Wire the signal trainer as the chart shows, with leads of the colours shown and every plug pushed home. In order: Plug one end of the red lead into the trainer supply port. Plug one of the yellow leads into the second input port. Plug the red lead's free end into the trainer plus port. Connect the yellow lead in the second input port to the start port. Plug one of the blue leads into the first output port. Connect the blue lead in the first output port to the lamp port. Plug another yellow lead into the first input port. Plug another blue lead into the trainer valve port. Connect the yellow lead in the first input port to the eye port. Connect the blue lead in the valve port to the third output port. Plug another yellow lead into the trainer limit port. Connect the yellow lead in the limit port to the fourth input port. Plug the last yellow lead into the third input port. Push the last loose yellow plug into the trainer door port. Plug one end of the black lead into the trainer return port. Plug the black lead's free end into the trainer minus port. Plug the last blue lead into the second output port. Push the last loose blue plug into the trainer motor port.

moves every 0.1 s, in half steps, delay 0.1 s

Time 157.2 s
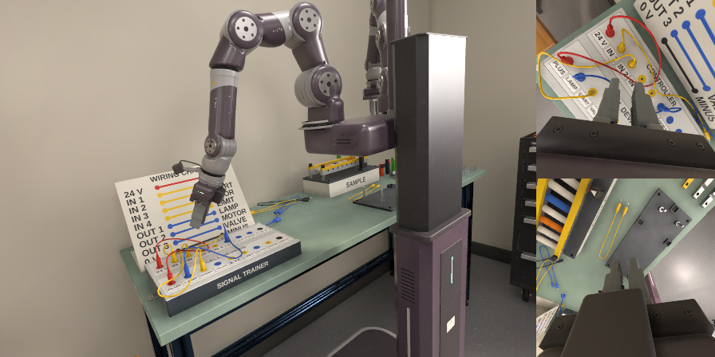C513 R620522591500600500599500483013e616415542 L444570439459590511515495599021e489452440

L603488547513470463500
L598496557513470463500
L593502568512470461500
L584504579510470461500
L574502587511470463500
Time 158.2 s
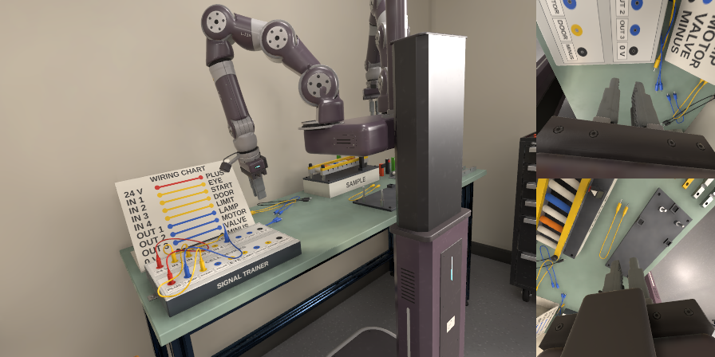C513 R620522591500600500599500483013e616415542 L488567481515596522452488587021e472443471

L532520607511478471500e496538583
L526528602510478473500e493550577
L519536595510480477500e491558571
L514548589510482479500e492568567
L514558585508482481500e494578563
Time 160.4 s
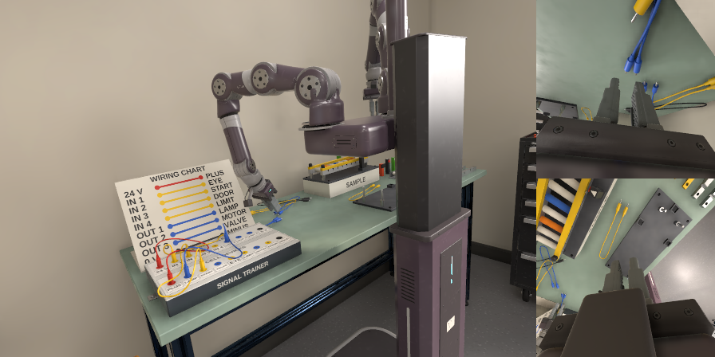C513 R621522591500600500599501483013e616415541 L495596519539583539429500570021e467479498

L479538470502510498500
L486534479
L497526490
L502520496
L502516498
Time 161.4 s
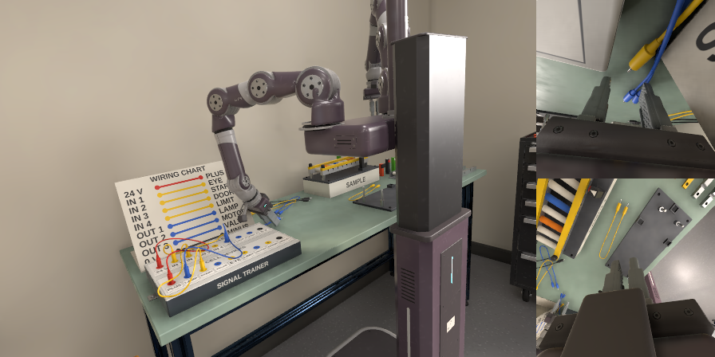C513 R621522591500600500599501483013e616415542 L491606515542582538433500574042e464489493

L491502513
L495502509
L498500504
L500488504
L504470504500500502477
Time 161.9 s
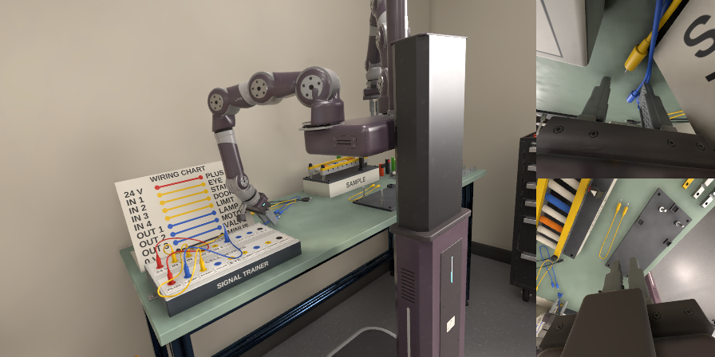C513 R620522591500600500599500483013e616416541 L490605517542583538432500574042e465488495

L515454511
L526446516
L530452517
L528464516500500498500
L517478508
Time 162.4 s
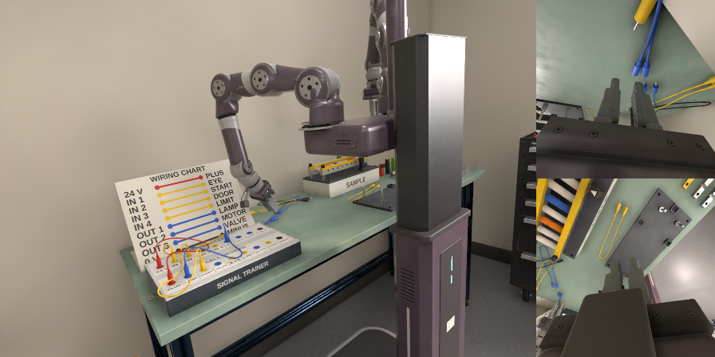C513 R621522591500600500599500483013e616415541 L495594521541583538432500574019e468478499

hold
hold
hold
L492504501498494502500
L482510502496486504500
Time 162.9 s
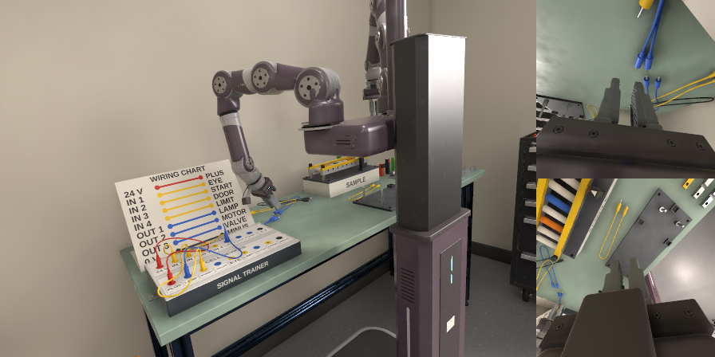C513 R620522591500600500599500483013e616415541 L496592521541583538432500573019e470475500

L472516503494478505500
L466520503493474507500
L470516503493476507500
L478512500494484505500
L488506499496492504500
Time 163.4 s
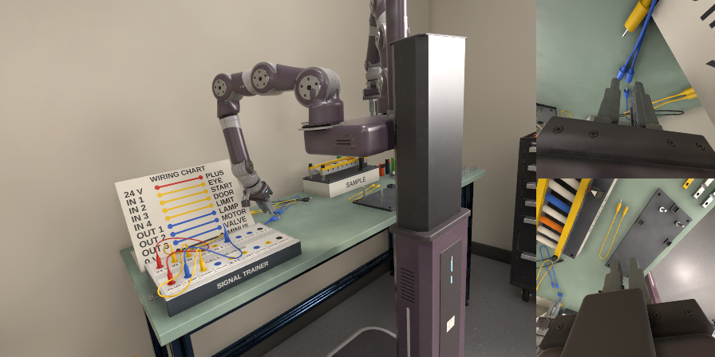C513 R620522591500600500599500483013e616415541 L489597523530587540419501558019e469477500

hold
hold
hold
L500502500
L500506500
L502508498
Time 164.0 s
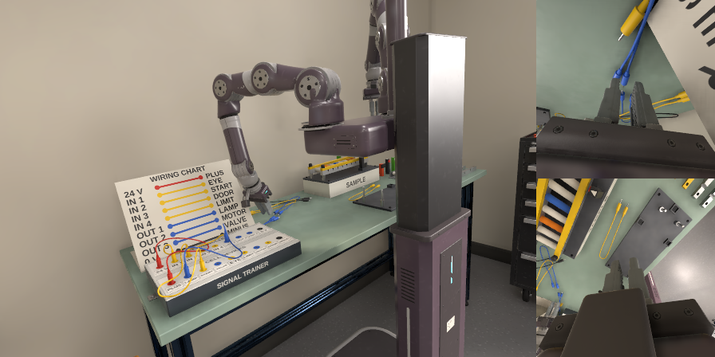C513 R621522591500600500599500483013e616415541 L487598523527588539418500557019e469478500

L502508498
L500508498
L500508498
L502508498
L502508500
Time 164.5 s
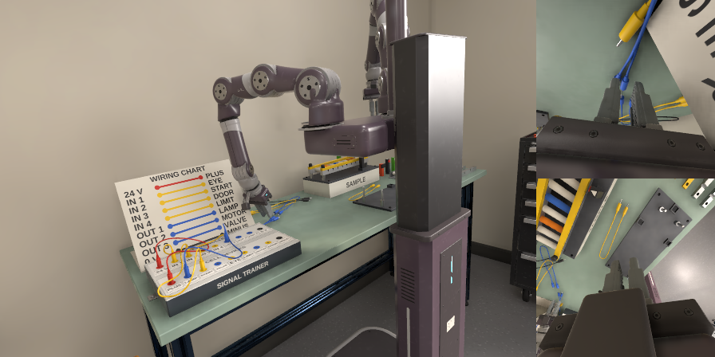C513 R620522591500600500599500483013e616415541 L487601523527588539418500557019e469481500

L502508500
L500508498
L500508498
L500508498
L502510498
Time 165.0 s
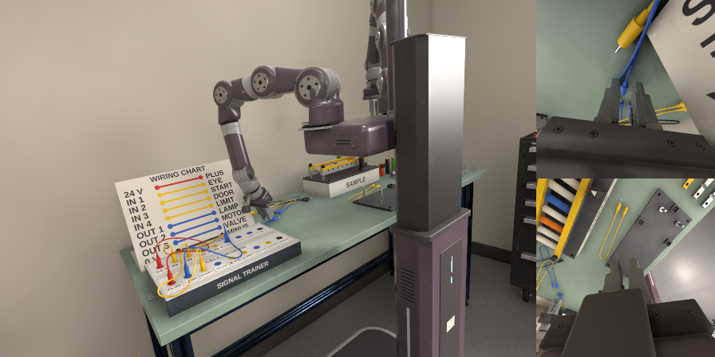C513 R621522591500600500599500483013e616415541 L487603523527588539418500557019e469483501

L502510498
L502506500
hold
hold
hold
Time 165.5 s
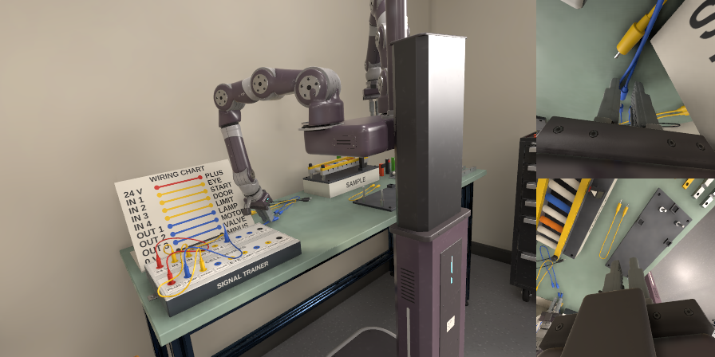C513 R620522591500600500599500483013e616415541 L488605523527588539418500557019e469485501

L500504498
L500508500
L505506506
L511502511
L511500515
L511498515
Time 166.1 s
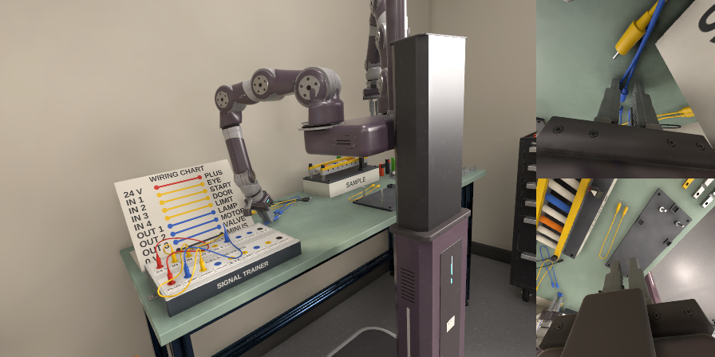C513 R620522591500600500599500483013e616415541 L489606525527588539418500557019e470487503

L511498513
L511498511
L509498507
hold
hold
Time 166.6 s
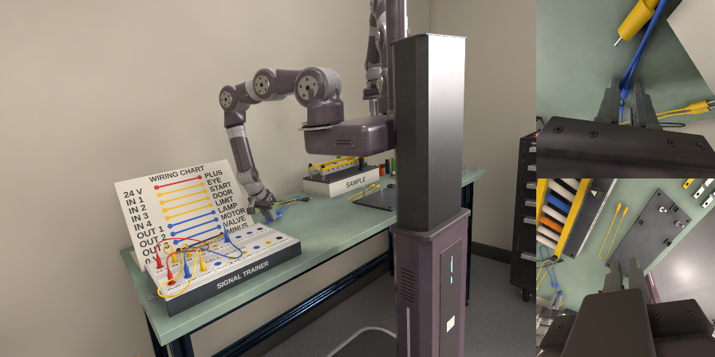C513 R621522591500600500599500483013e616415541 L491606528527588539418500557019e473486506

L500500498502500500481
hold
hold
hold
hold
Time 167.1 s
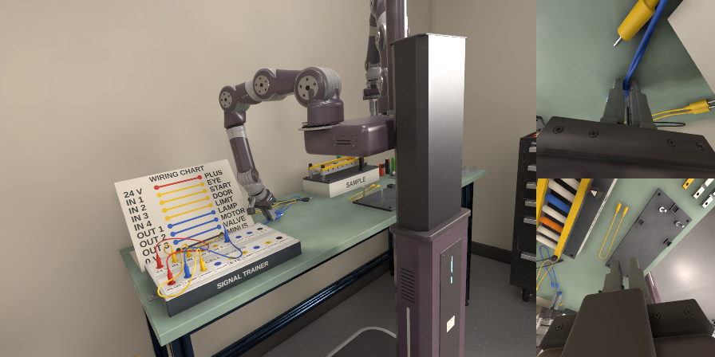C513 R621522591500600500599500483013e616415541 L491606528528587540418500557010e472487506

hold
L500484498
L500466498
L500442498
L500422498500498500500
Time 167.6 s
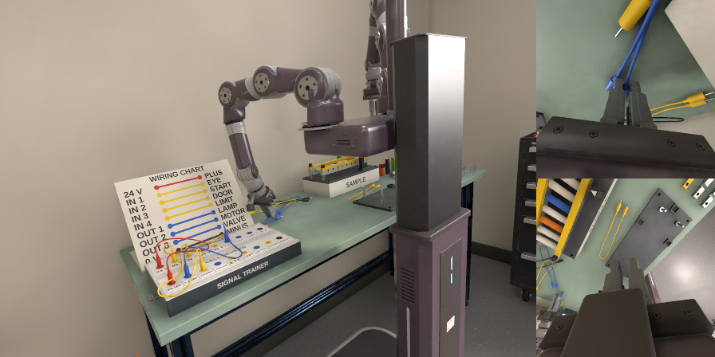C513 R620522591500600500599500483013e616415541 L491602528527588540418500557010e472483505

L496406500502496504500
L490396505505496506500
L487386507505496510500
L481380508505494514500
L470384505506490518500
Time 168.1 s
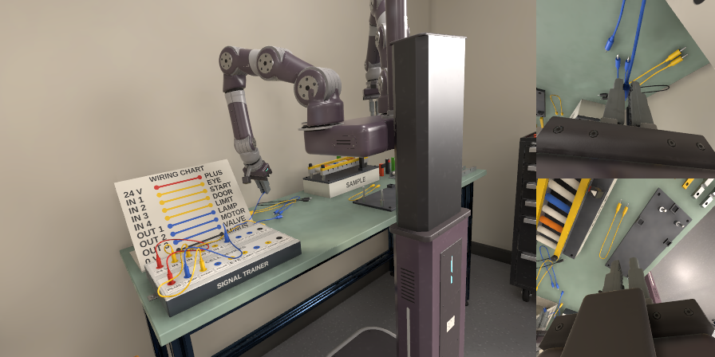C513 R620522591500600500599500483013e616415541 L488574529519588543415492553010e478458502

L460396500504488524500
L442418485498486538500
L425438469491484549500
L421464445479482552500
L427484425471482551500e526486494
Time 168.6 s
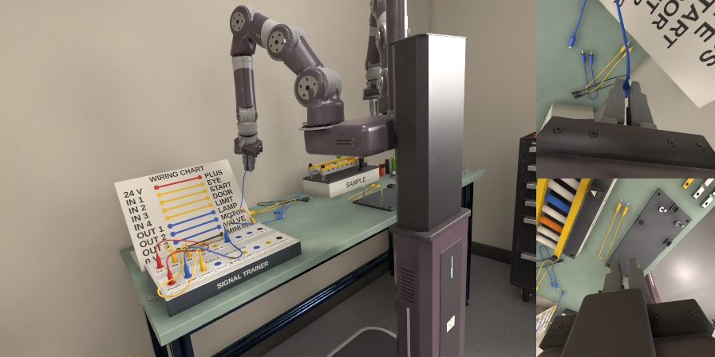C513 R621522591500600500599500483013e616415541 L472552525484589542417465543010e492434492

L435494406460484548500e514498505
L443498387450486545500e505506512
L460498377443486537500e500512518
L478498371441486530500
L494502372438486522500
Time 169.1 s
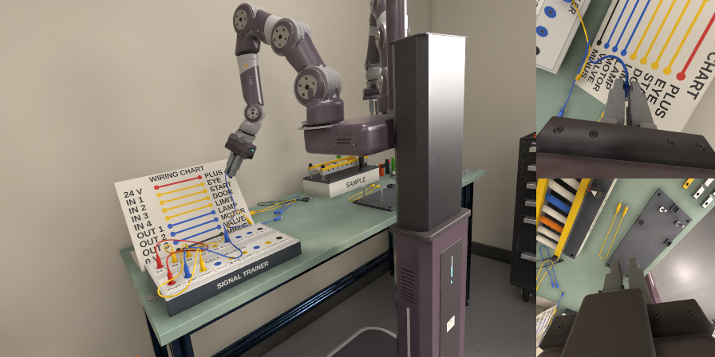C513 R620522591500600500599500483013e616415542 L458551498447585503427453551010e494433491

L506508371435486516500
L520520374435484510500
L531534377434484504500
L538544386438484498500
L543550398445484495500
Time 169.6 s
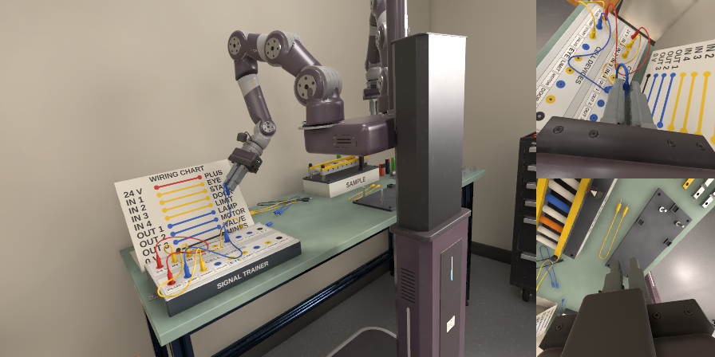C513 R621522591500600500599501483013e616415542 L462557465443566451424480562010e486447501

L537554418459486494500
L520558440474492496500
L506550459486496497500
L500536478
L499520490
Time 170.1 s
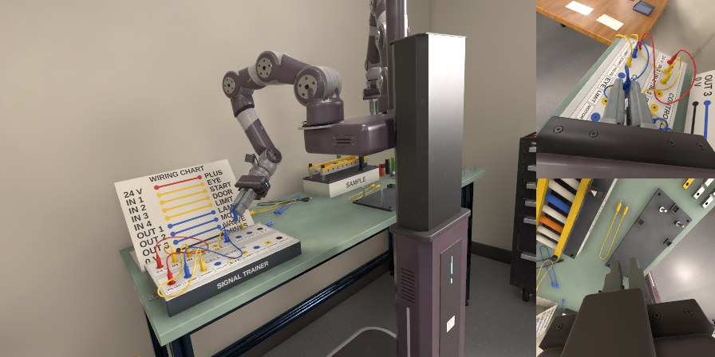C513 R620522591500600500599501483013e616415542 L467570448451551430418500557010e477476505

L500508496500500500500
hold
hold
hold
hold
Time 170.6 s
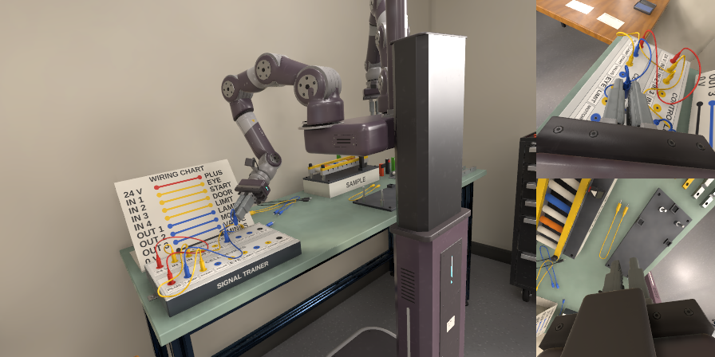C513 R620522591500600500599500483013e616415542 L467572448451551430418500557010e476479504

hold
L493508487
L483520471498500502500
L474532458
L467540449498500502500
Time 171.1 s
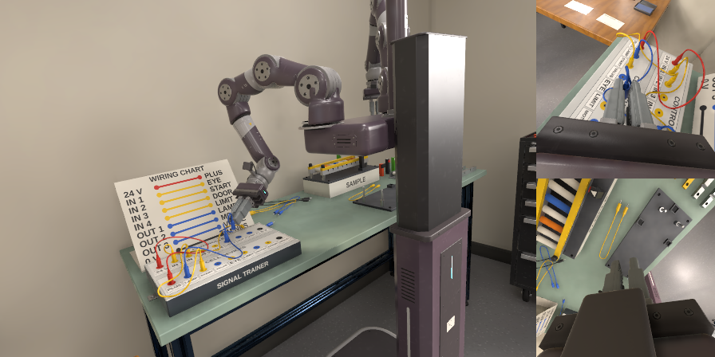C513 R621522591499600500599501483013e616415542 L464576443451550429418500557010e470484498

L465542445498500502500
L467542445498502502500
L471542452498502502500
L477540464498502502500
L488532481
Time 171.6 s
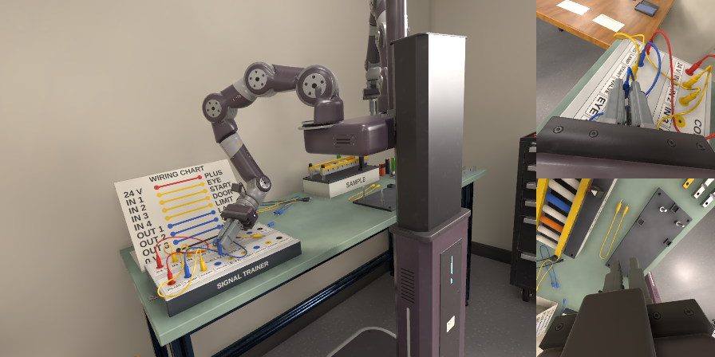C513 R620522591500600500599501483013e616415542 L456587431450548428418500557010e463494481

L497526494
L502526500
hold
L500520498505500493500
hold
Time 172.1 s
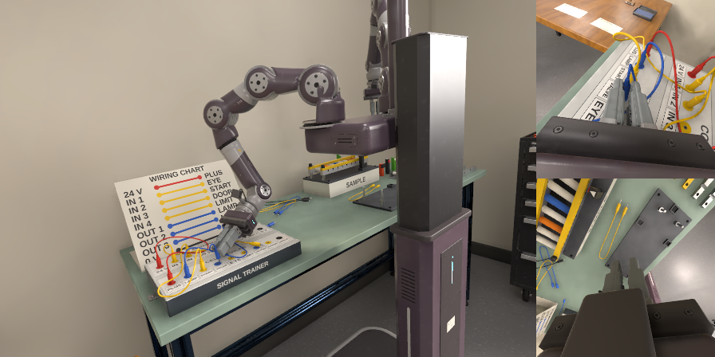C513 R621523591499600500599501483013e616415542 L454589429448545427418499557011e462499478

hold
hold
L506520499
L506524499
L506528499
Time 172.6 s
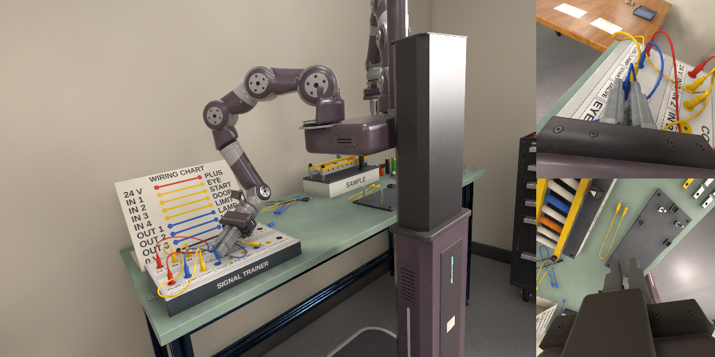C513 R621522591499600500599501483013e616415542 L454590429448544427418499557011e462499478

L506530499
L506530499
L508530499
L508530499
L508532499
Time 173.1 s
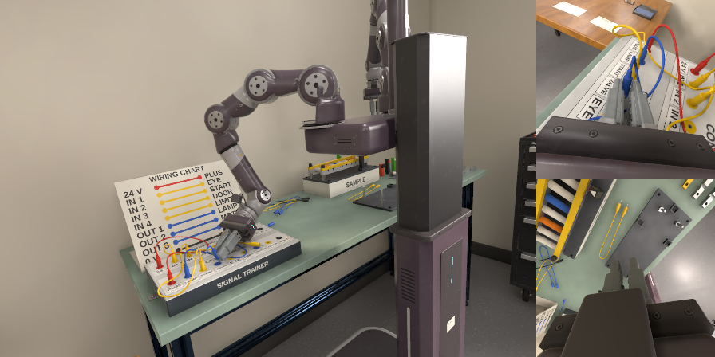C513 R621522591499600500599501483013e616415542 L454593429448544427418499558012e463502478

L508528499
L508522499
hold
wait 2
L508518499
L508512499
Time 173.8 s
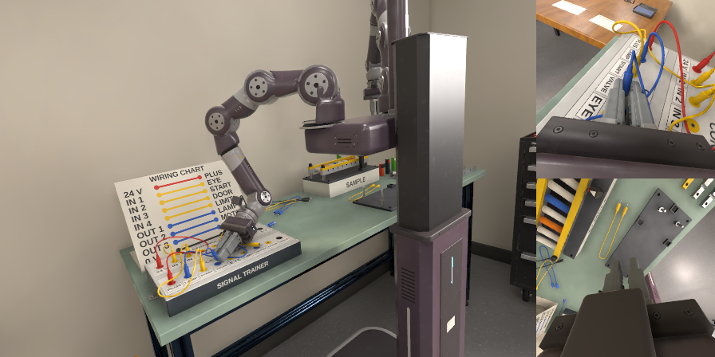C513 R621522591499600500599501483013e616415542 L454594429448544427418499558011e463504478

L508498499
L508484501
L504468500
L502464498
L502474498
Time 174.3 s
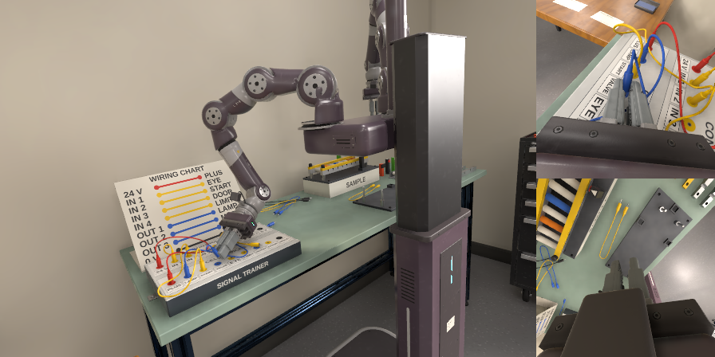C513 R620522591500600500599500483013e616415542 L455590429450548428418500558011e462496477

L500484498
hold
hold
L502498500
L502498500
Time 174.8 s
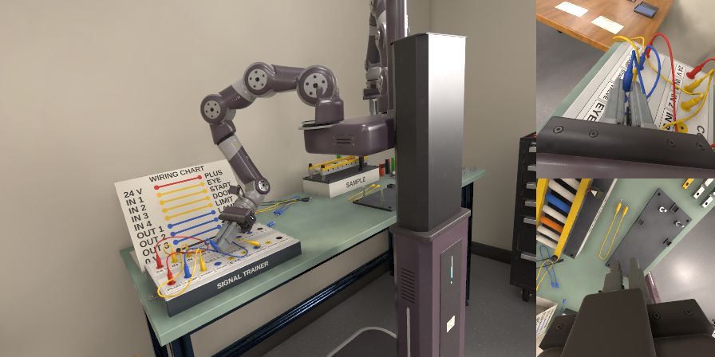C513 R620522591500600500599500483013e616415542 L455587429450548428418500557011e462494477

hold
hold
L502490498
L502476500
L502458502506498501500
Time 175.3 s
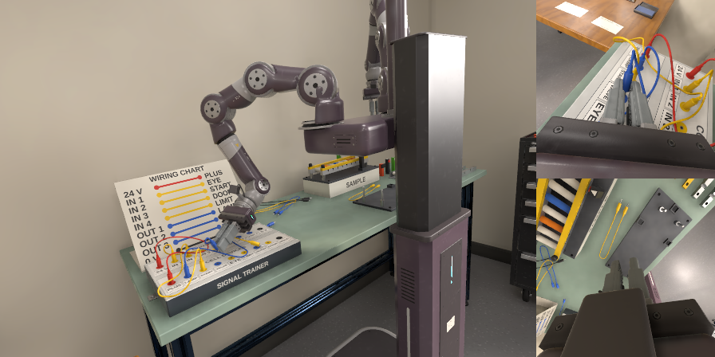C513 R620522591500600500599500483013e616415542 L455585429450548428418500557011e462492478

L507446505513496505500
L512446517527490514500
L517454527542482520500
Re500502500 L521466534554476521500e510420495
L524476540560474522500
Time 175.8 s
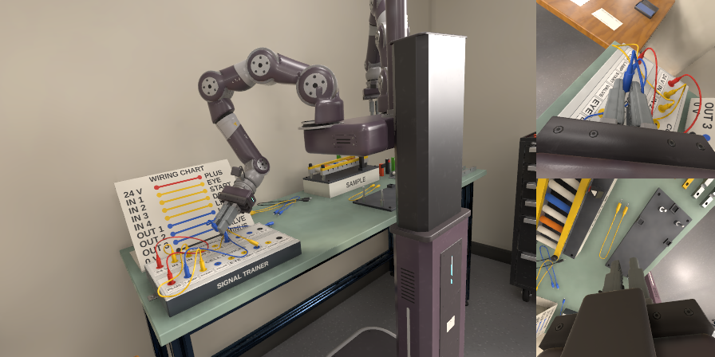C513 R620522591500600500599500483013e616415542 L457573433450557435415482550011e463476478

L524488542564470518500
L526496544566464514500
L528502546563460510500
L531506547563458504500
L533506551564452498500
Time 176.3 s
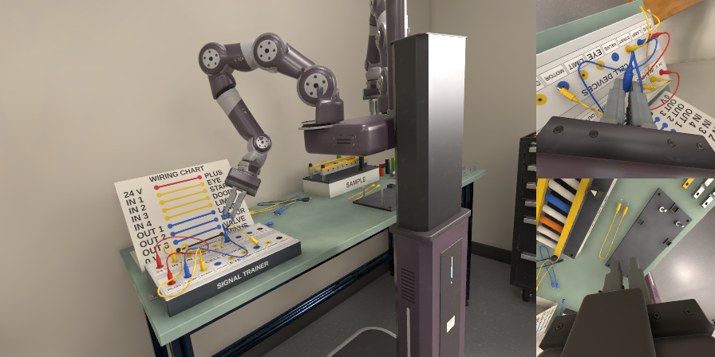C513 R620522591500600500599500483013e616415542 L464570445455580460413451502011e467459474

L537506555562446492500
L537506553557444487500
L537512553551444483500
L537528553544442478500
L537546551538442474500
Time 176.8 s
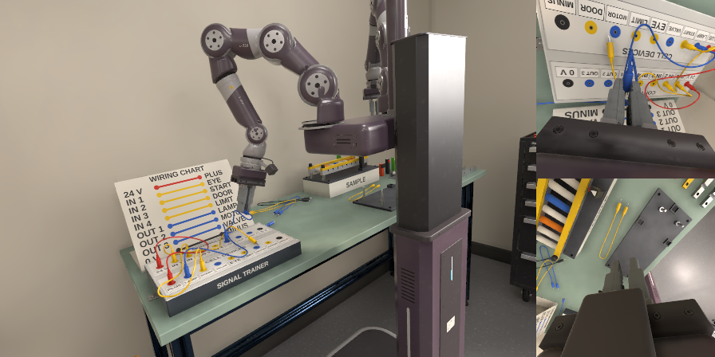C513 R621522591500600500599500483013e616415542 L473572459474596488426472439011e471450469

L532556541528452475500
L525560530518464480500
L514556517511480489500
L507546505506492495500
L502534500
